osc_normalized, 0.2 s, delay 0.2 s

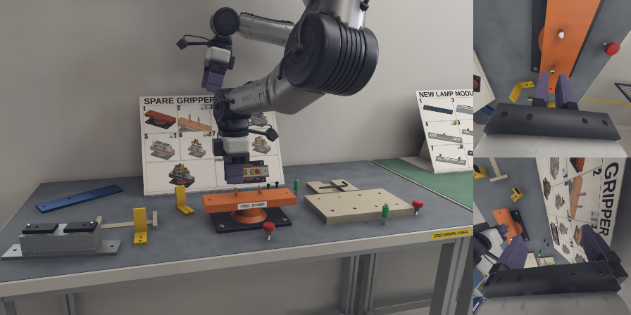R 189 -233 303, 23 0 -97, 0 -100 0, 94. L 172 -6 110, 0 0 -100, -1 100 0, 16. Base. Camera 336 771 392, -21 -94 -28, -98 21 0

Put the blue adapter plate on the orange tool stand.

[0.000, 0.000, 0.000, 0.000, 0.000, 0.000, -1.00, -0.001, -0.001, 0.151, 0.000, 0.000, 0.000, 0.67, 0.000, 0.000, 0.000]
